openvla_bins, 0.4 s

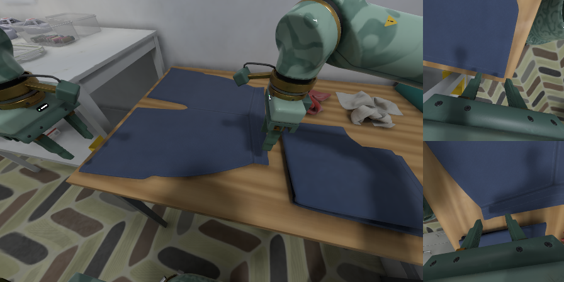R 135 -11 344, 0 64 76, 18 -75 63, 50. L -313 7 326, 0 64 77, -20 75 -63, 50. Base. Head 12 50. Camera 1115, 0 -64 -77

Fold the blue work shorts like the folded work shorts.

129 147 150 128 128 128 115 126 146 150 128 128 128 115 128 128 128 128 128
